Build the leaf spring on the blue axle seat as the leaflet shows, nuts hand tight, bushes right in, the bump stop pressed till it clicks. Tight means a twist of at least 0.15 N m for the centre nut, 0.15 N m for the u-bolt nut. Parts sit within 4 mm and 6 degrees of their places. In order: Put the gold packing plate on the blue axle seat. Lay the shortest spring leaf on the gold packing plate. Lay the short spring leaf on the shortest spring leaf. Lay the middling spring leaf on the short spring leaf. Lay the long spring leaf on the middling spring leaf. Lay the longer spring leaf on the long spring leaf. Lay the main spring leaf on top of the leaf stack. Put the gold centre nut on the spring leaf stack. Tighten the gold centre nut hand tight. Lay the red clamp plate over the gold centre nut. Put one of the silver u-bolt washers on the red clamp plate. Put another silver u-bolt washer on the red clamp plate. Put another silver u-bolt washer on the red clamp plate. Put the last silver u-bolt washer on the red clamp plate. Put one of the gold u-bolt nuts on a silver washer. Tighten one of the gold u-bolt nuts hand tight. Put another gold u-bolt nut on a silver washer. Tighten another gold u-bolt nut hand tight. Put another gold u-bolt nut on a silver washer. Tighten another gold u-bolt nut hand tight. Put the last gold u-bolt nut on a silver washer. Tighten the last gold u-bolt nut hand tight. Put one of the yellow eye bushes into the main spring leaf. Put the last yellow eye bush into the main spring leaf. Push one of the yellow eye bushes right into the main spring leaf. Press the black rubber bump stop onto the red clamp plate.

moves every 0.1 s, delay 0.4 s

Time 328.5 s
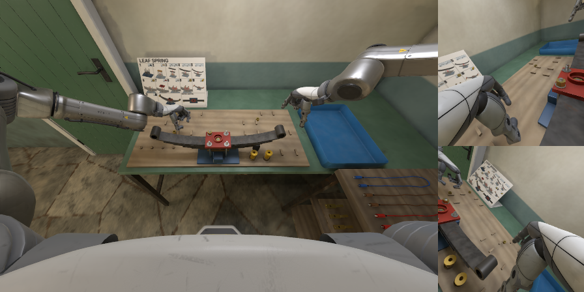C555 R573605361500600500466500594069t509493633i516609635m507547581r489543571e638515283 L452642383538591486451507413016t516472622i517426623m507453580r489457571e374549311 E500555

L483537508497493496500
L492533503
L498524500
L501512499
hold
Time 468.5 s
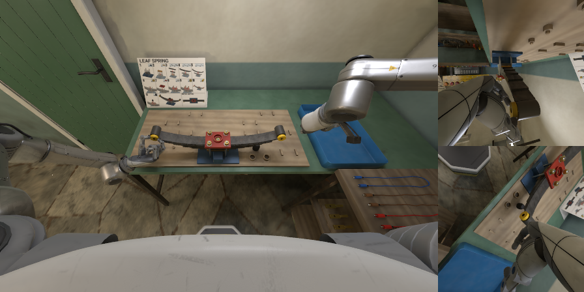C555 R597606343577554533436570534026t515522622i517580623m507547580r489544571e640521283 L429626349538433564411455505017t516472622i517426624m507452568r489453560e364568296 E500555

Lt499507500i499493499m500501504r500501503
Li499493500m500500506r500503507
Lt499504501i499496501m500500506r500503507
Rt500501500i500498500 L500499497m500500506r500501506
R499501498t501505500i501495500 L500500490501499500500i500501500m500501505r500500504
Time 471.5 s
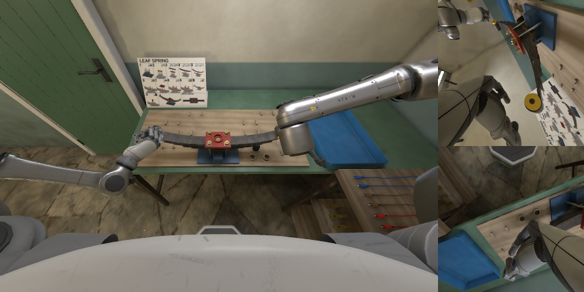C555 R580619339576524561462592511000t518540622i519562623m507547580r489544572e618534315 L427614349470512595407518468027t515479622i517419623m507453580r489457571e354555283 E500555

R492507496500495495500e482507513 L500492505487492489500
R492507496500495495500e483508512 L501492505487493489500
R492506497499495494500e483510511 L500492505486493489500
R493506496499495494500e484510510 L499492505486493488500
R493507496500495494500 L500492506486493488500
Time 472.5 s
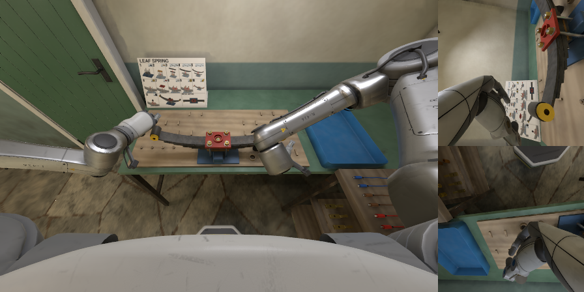C555 R571626337566510574482598503000t518540622i519562623m507547580r489544572e601544327 L426610355465569564430526434027t515479622i517419623m507453580r489457571e353541280 E500555

R499501510 L499493507486493489500
R500500510 L499493507486493489500e503484501
R500499509500499500500 L499493506487493489500e504483502
R501499507 L498493506487493489500
R501499506500500500500 L498494506486492489500
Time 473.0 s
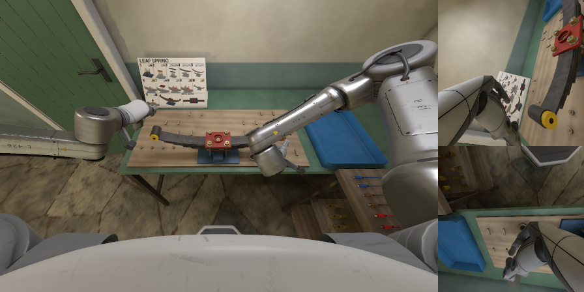C555 R568628341563507577487599501000t518540622i519562623m507547580r489544572e598545328 L425608358474588540445520419027t515479622i517419623m507453580r489457571e353533278 E500555

R501499505 L498494506486492489500
R501499505 L498495506487493489500
R501500504 L499496505489494490500
R501500504 L499496504491496493500
R500499504e497497501 L500497502494497496500
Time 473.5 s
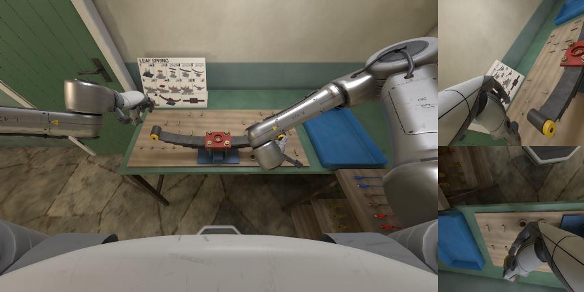C555 R568628346563507577487599501000t518540622i519562623m507547580r489544572e598544328 L425606360490599513460508409027t515479622i517419623m507453580r489457571e355525279 E500555

L500498500497498498500
hold
Rt500499501
L501499499
hold
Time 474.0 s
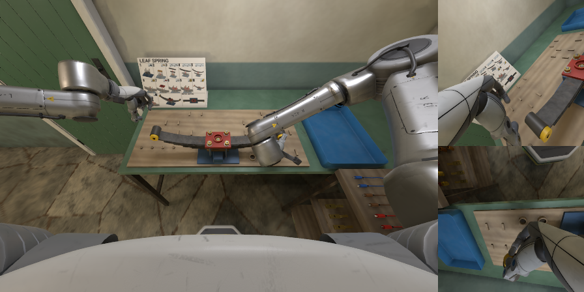C555 R568628348563507577487599501000t518540622i519562623m507547580r489544572e598543328 L425605362502600499467499406027t515479622i517419623m507453580r489457571e356521280 E500555

Rt500498501
hold
hold
R503500500t500499500
hold
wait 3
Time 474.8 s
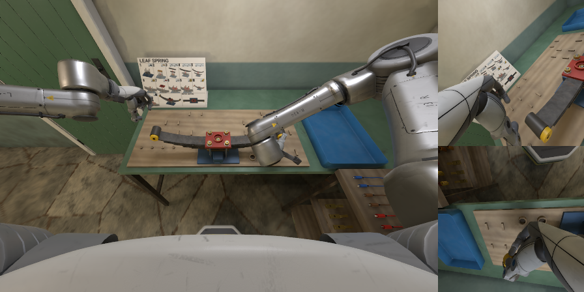C555 R568628348563507577487599501000t518539623i519562623m507547580r489544572e598543328 L424605362502600498467499406027t515479622i517419623m507453580r489457571e356521280 E500555

R501500498 L502499499t500502500i500498500
R501500495 L510500500499502500500
R501499491 L520502501499505499500i500499500
R502499487t500501500 L533503503498508498500
R503498484500501501500 L544505504497511497500e519499534
R505497486500503503500 L552506505497513496500e525499540
R508495490501504505500 L555507505497513496500e530499542
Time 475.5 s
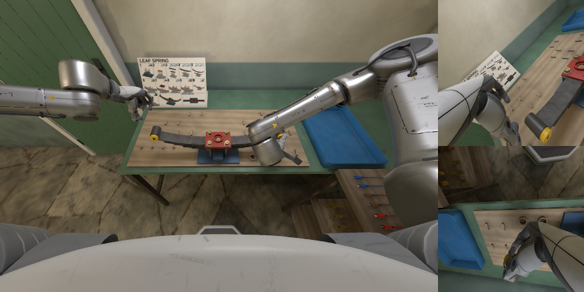C555 R569628347563507577487599501000t518539623i519562623m507547580r489544572e599543328 L427605362502600498465498406029t515481622i517418623m507453580r489457571e358522283 E500555

R510492494501506506500 L557507505496513496500e532503542
R511490498501507507500 L557507505496514496500e536502541
R511490500501507508500 L557507505497514496500e540500540
R512490501501507508500 L556507506497514496500e543499538
R512489501501508508500 L556507505497514496500e547498536
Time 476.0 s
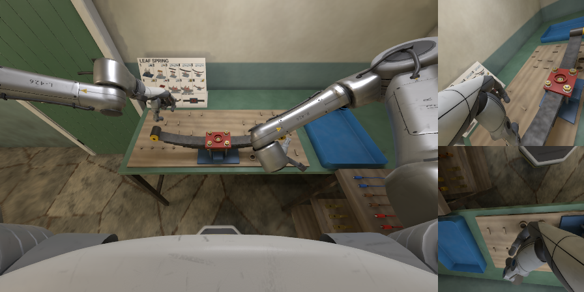C555 R571626341565510575482598502000t518540623i519562623m507547580r489544572e603542326 L451609365506599491446496416029t515481622i517418623m507453580r489457571e371521302 E500555

R512489501501508508500 L557507505497514496500
R512489501501507508500 L556507506497513496500
R512490501501507508500 L556507507497513496500
R512490501501508508500 L556507505496514496500
R511489501501508508500 L555508504496514496500
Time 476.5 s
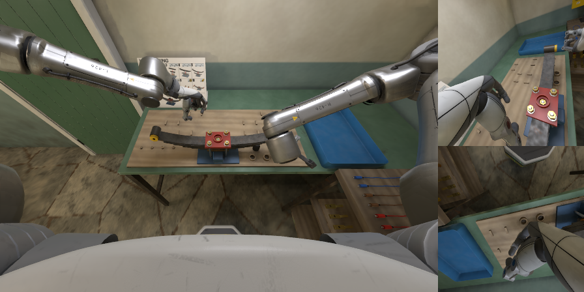C555 R577622341573519566469595507000t518540623i519562623m507547580r489544572e614536318 L481614367509598481426494433029t515481622i517418623m507453580r489457571e394520321 E500555

R511489501501507508500e519486480 L555508505497514495500
R511489501502507509500 L555508505497513495500
R512489500502507508500 L556507505497513496500e553543513
R512489500501508508500 L556507505497514496500e561542508
R512489501501508508500 L556509505497514496500e569540502
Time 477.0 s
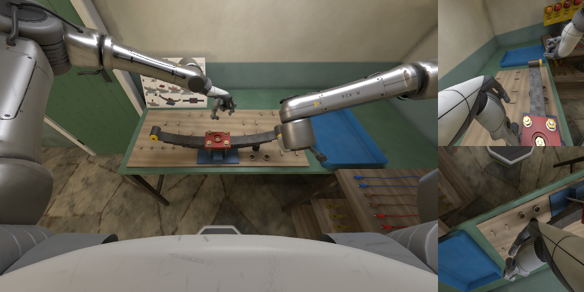C555 R583617341578530556456589513000t518540623i519562623m507547580r489544572e624530308 L510618371510595472411496454029t515481622i517418623m507453580r489457571e416536333 E500555

R511489501501507508500 L552514505497512496500e576538496
R511488501501507508500 L540527503498509497500
R511489500501507508500 L526542501499506498500
R509489501501507508500 L511551500500503499500
R508490501501506507500 L503554498
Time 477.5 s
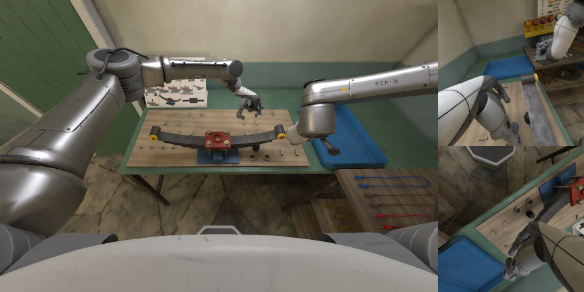C555 R589612342579540546446581522000t518540623i519562623m507547580r489544572e632525296 L540623374508592462402500478029t515481622i517418623m507453580r489457571e448557336 E500555

R508492500501505506500 L499551492e537533478
R507493500501505505500 L500544486e519531481
R504494500500504503500 L500529483e491526493
R502495500500503502500 L500514481e474517502
L498504486
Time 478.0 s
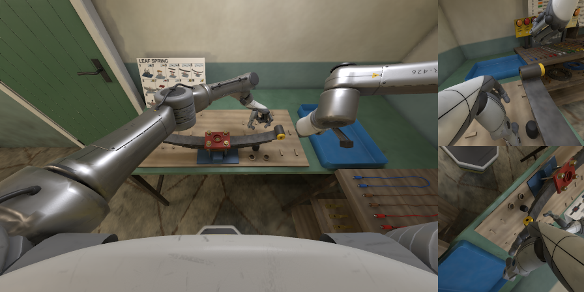C555 R595608342578551537438573530000t518540623i519562623m507547580r489544572e638522285 L551646374508591459401503487029t515481622i517418623m507453580r489457571e474575326 E500555

hold
L498498497
hold
hold
hold
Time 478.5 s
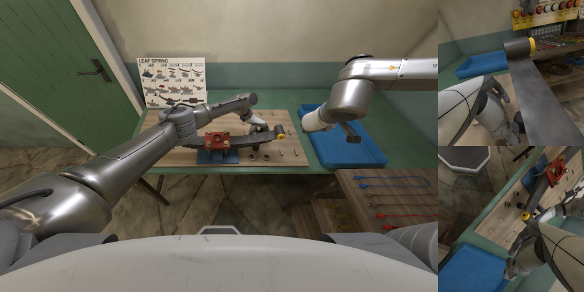C555 R597606343577554533436569534000t518540623i519562623m507547580r489544572e640521282 L552658367507591460401502486029t515481622i517418623m507453580r489457571e467584326 E500555

hold
hold
hold
R498498498 L498497497
R497498498 L497497497
